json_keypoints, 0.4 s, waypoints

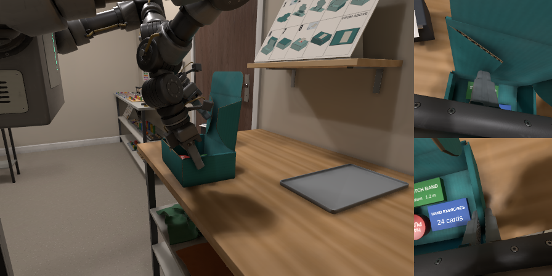R 444 -133 64, 42 -1 -91, -3 -100 0, 9. L 542 29 158, 62 -11 -77, -9 -99 7, 0. Base. Camera 201 -706 297, 41 87 -26, 91 -43 0
{"right": {"points": [393.7, -131.6, 172.7, 444.0, -118.6, 63.6, 443.1, -147.4, 63.5]}, "left": {"points": [467.5, 42.3, 250.9, 541.6, 18.8, 159.0, 543.3, 38.7, 157.5]}, "base": [0.0, 0.0, 0.000]}

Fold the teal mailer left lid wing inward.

{"right": {"points": [395.6, -132.7, 164.1, 444.8, -124.1, 54.6, 444.1, -144.1, 54.5]}, "left": {"points": [429.6, 43.9, 336.8, 489.7, 17.6, 235.9, 487.2, 36.9, 231.3]}, "base": [0.1, 0.0, 0.000]}
